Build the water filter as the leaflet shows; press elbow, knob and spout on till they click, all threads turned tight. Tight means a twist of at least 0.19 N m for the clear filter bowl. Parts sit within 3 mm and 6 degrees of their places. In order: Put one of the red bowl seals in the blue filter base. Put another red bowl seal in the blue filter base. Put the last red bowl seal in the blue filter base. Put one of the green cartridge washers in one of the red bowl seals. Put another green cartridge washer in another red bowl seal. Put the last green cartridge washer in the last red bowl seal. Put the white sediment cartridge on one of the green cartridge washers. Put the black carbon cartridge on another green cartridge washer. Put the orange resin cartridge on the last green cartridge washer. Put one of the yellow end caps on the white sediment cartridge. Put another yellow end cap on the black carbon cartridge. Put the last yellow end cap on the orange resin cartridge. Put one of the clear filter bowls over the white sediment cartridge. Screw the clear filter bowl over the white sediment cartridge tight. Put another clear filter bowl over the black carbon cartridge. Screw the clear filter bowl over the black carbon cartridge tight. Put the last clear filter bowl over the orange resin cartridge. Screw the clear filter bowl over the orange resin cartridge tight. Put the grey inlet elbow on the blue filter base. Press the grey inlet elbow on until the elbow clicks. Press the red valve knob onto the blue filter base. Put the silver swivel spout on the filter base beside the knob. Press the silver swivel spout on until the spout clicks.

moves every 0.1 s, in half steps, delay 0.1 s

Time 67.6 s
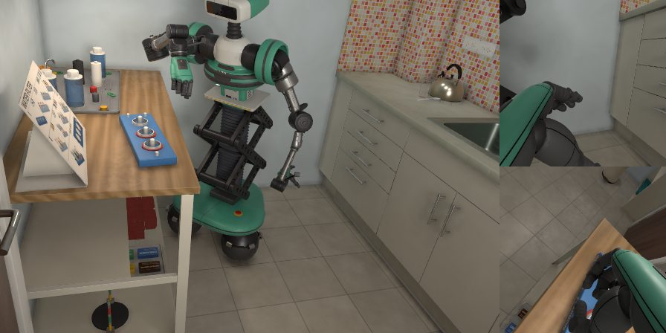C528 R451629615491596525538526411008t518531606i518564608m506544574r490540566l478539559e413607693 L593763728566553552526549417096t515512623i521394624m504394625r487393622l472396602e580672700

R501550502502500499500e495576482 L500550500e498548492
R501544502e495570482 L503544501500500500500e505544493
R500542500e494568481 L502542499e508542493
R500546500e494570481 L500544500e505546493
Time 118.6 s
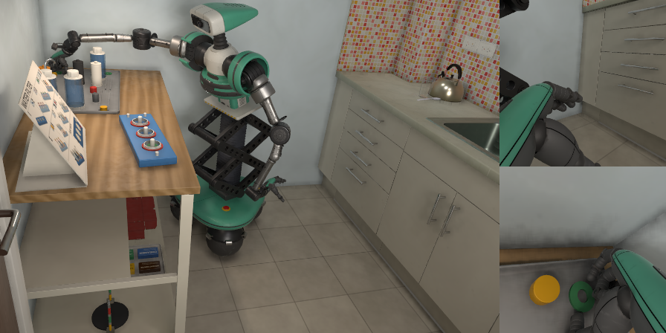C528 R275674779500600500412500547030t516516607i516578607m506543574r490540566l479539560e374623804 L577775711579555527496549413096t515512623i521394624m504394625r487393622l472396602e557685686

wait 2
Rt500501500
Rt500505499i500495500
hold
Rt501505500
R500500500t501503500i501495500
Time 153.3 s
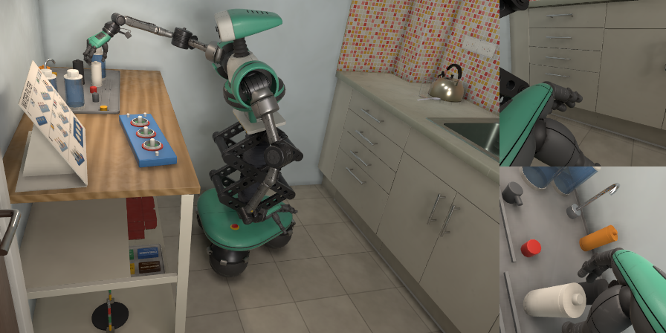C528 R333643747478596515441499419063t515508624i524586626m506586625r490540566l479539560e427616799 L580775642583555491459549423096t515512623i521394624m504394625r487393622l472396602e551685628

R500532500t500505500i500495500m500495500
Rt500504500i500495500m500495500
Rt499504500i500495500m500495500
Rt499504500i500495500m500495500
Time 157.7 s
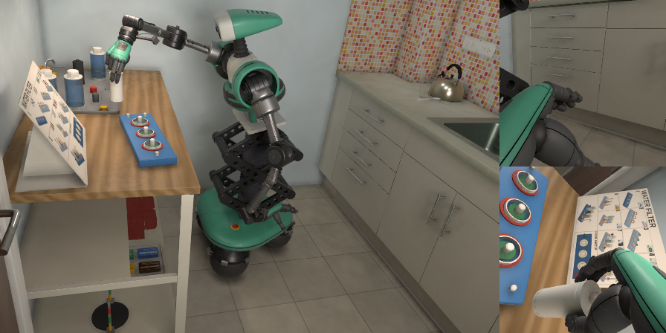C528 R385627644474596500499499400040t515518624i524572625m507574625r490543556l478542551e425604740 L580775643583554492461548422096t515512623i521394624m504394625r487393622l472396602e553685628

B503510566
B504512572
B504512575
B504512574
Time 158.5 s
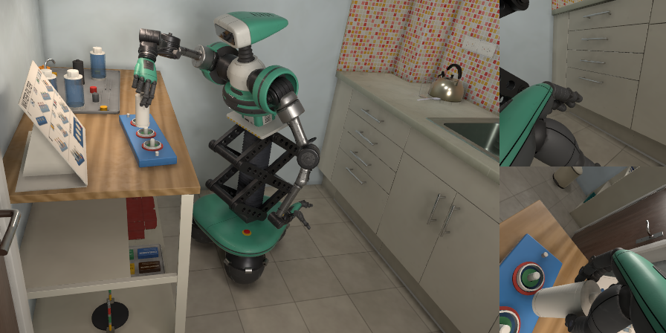C528 R424627587476596490536500407040t515518624i524572625m507574625r490543556l478542551e425603693 L606775658581555523492549413096t515512623i521394624m504394625r487393622l472396602e585685635

B501502512
hold
hold
hold
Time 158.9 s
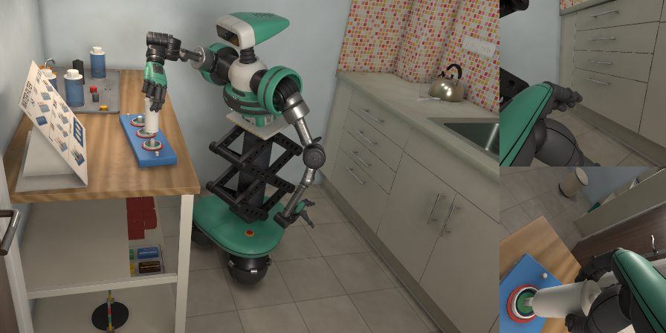C528 R430627581476596489540500408040t515518624i524572625m507574625r490543556l478542551e427603686 L609775661579555527496549413096t515512623i521394624m504394625r487393622l472396602e589685636

Rt503523495i498489498m499489497
hold
hold
R500502500
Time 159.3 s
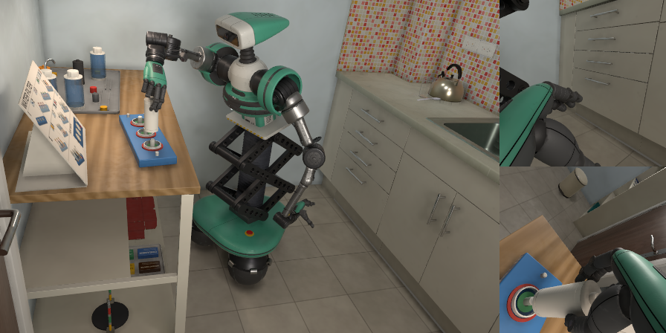C528 R430627581476596489540499408040t516518624i524573625m506574625r490543556l478542551e427603686 L609775661579555527496549413096t515512623i521394624m504394625r487393622l472396602e589685636

R504522500
R508542498
R506536499
R502514499
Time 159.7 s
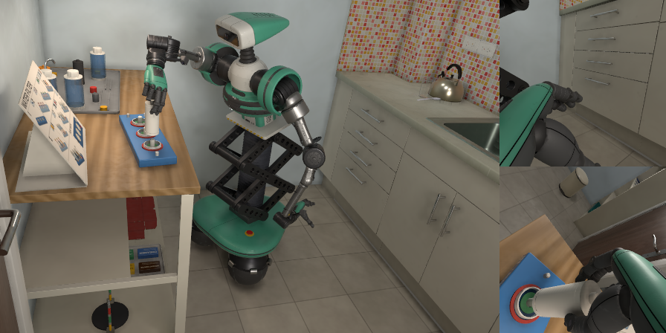C528 R431631581476596489540500408040t516518624i523573625m506574625r490543556l478542551e426605687 L609775661579555527496549413096t515512623i521394624m504394625r487393622l472396602e589685636

hold
hold
Rt500523495
R500500500
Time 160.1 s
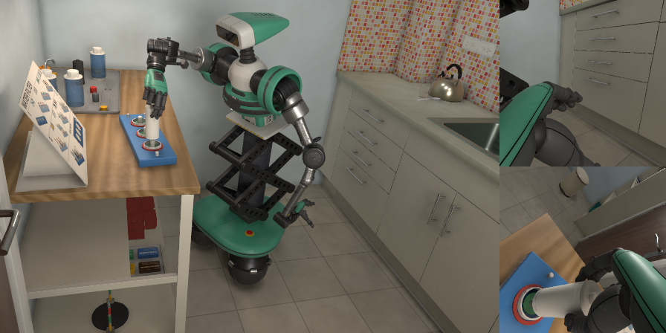C528 R431633580476596489540499408040t516518624i523573625m506574625r490543556l478542551e425606687 L609775661579555527496549413096t515512623i521394624m504394625r487393622l472396602e589685636

R500506500502500499500
R499512498504500500500
R499518498
R499522498
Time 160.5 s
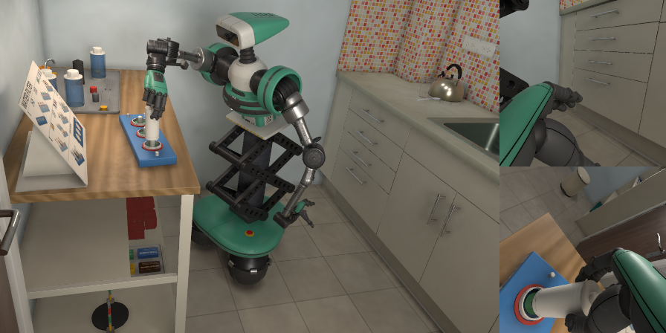C528 R431634580476597490540501408040t515518624i523573625m506574625r490543556l478542551e426607686 L609775661579555527496549413096t515512623i521394624m504394625r487393622l472396602e589685636

R500526500
R501526502
R500526500
R500524500
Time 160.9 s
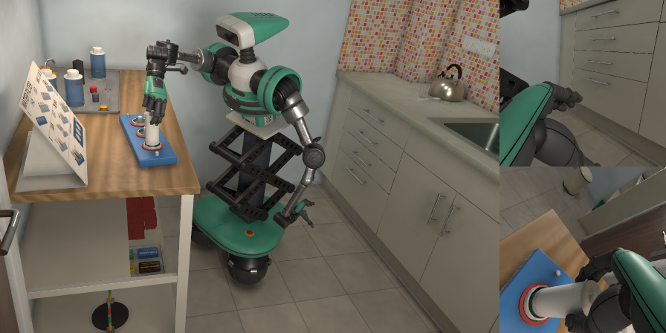C528 R431639580476597491540501408040t515518624i523573625m506574625r490543556l478542551e425609686 L609775661579555527496549413096t515512623i521394624m504394625r487393622l472396602e589685636

R500516500
hold
R500506500502500499500
hold
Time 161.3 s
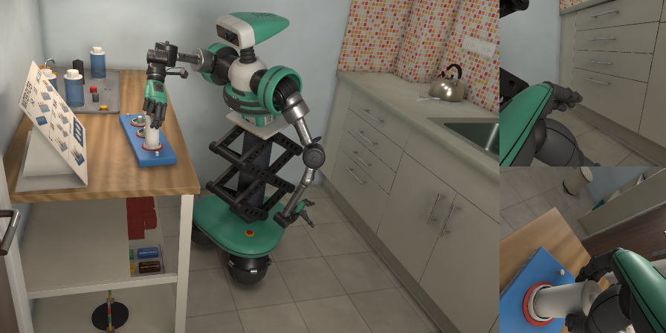C528 R431642580476597491540501408040t515518624i523573625m506574625r490543556l478542551e424611687 L609775661579555527496548413096t515512623i521394624m504394625r487393622l472396602e589685636

hold
R500502500
R500500500t500517496i499492498m500492498
Rt500506499i500497499m500497499
Rt500499500i500501500m500501500
Rt500499500i500502500
Rt500499500i500502500m500502500
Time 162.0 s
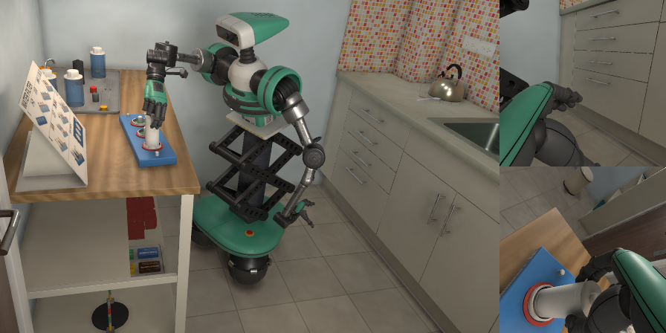C528 R431642580477597491540501408043t515516624i523574625m506575625r490543556l478542551e424611686 L609775661579555527496549413096t515512623i521394624m504394625r487393622l472396602e589685636

Rt500498500i500502500m500503500
Rt500495500i500506500m500506500r500499501l500499501
Rt500495500i500507500m500506500r500499502
Rt500497500r500498506l501498505
Rr500499504l501499504
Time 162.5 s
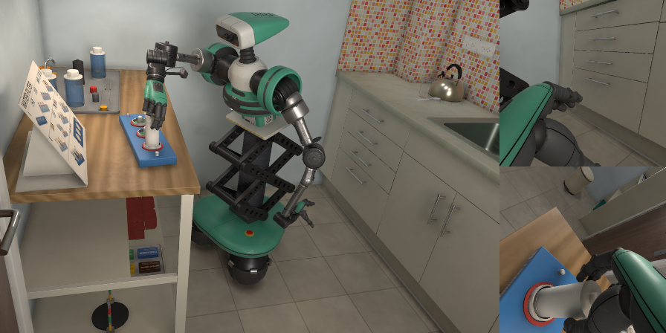C528 R431642580477597491540502408053t515512624i523580625m506581625r490542557l478541551e424611686 L609775661579555527496549413096t515512623i521394624m504394625r487393622l472396602e589685636

R500492500r500499507l501499506
R500464500t500501500r500499505e510478497
R500430500t500498500i500503500m501503500r500499503l500499504e519462494
R500408500t500497500i500504500m501504500r500500502l500500502
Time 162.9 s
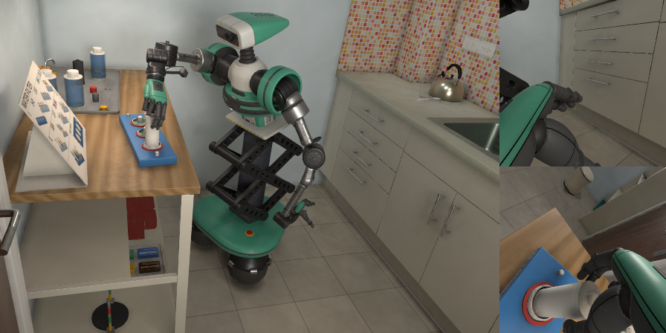C528 R431640580477597492540502408056t515511624i523582625m506582625r490541564l479539558e425609686 L609775661579555527496549413096t515512623i521394624m504394625r487393622l472396602e589685636

R501410502l500500501
R500444500m500502500
R500478500
hold
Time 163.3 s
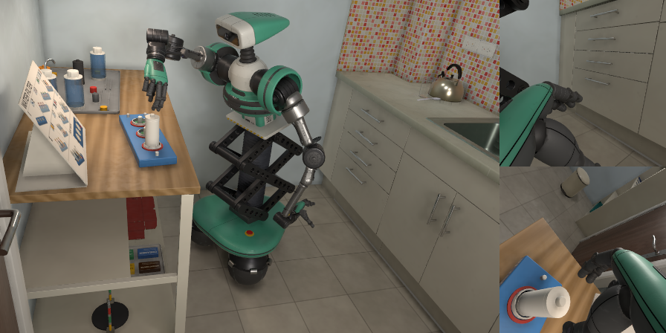C528 R431624580477597491540501408062t515508624i523586625m507586625r490540566l479539560e430602684 L609775661579555527496548413096t515512623i521394624m504394625r487393622l472396602e589685636

hold
B501501496
B504504485
B508507469
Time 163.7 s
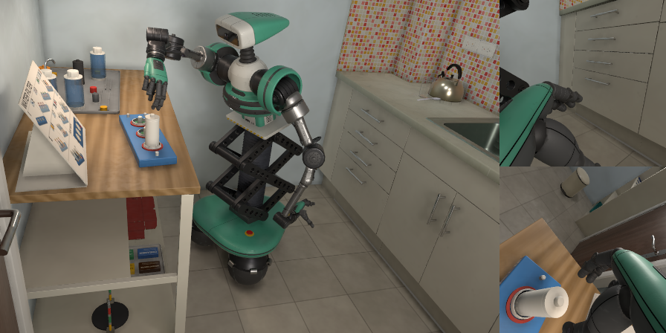C528 R431623580477597491540501408063t515508624i523586625m507586625r490540566l479539560e430602684 L609775661579555527496549413096t515512623i521394624m504394625r487393622l472396602e589685636

B513511453
R496502497 B517514440
B520516430
B521517425
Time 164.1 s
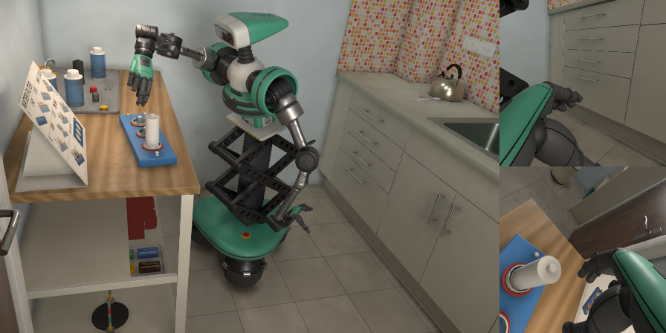C528 R416623587476597494529501404063t515508624i523586625m507586625r490540566l479539560e427602690 L602775646582555517486548414096t515512623i521394624m504394625r487393622l472396602e579685624

B521517425
B520516429
B518514437
B514512449
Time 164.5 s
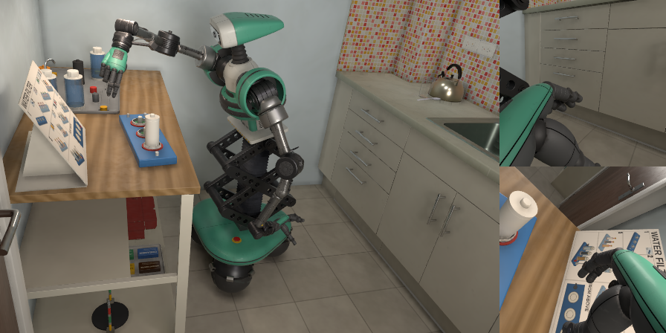C528 R393623600475597499511501401063t515508624i523586625m507586625r490540566l479539560e423602701 L587775625584555502471549418096t515512623i521394624m504394625r487393622l472396602e558685605

B510508464
B505504481
hold
hold
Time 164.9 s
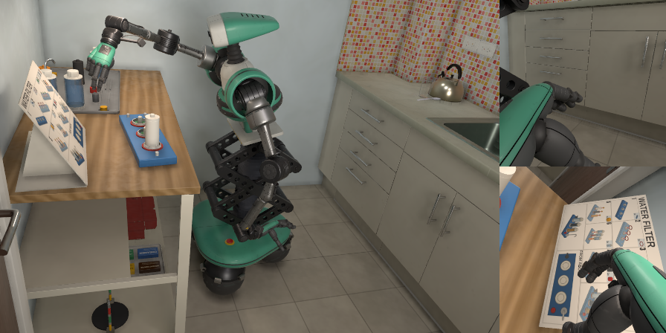C528 R378624612475597502498501400063t515508624i523586625m506586625r490540566l479539560e422602707 L574775611583554491460549422096t515512623i521394624m504394625r487393622l472396602e545685597

hold
hold
hold
hold
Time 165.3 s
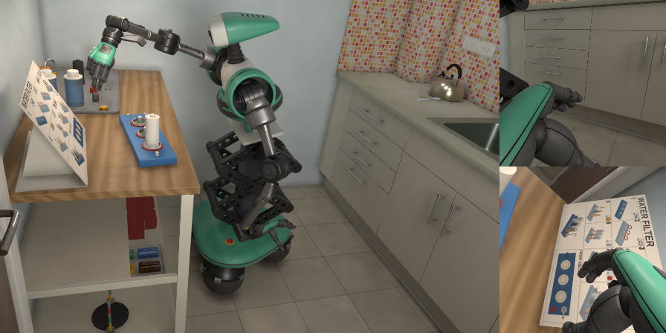C528 R379623613475597502498501400063t515508624i523586625m506586625r490540566l479539560e422602707 L574775611583555491460549422096t515512623i521394624m504394625r487393622l472396602e545685597

hold
R491498521498506501500
R479498544496516500500
R460498575493526499500
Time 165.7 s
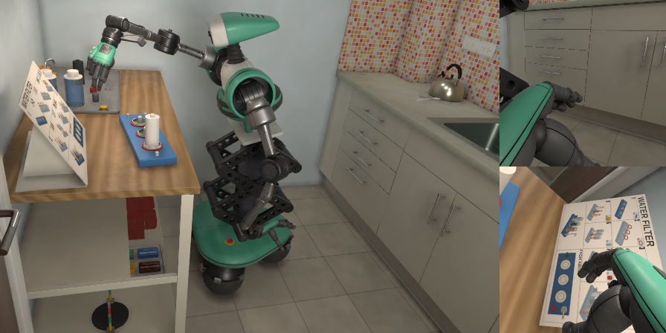C528 R379623613475597502497501400063t515508624i523586625m506586625r490540566l479539560e421602708 L574775611583555491460549422096t515512623i521394624m504394625r487393622l472396602e545685597

R452498594491532500500
R446498604491536500500e482498602
R449498605491536500500e492494599
R448498603491536500500
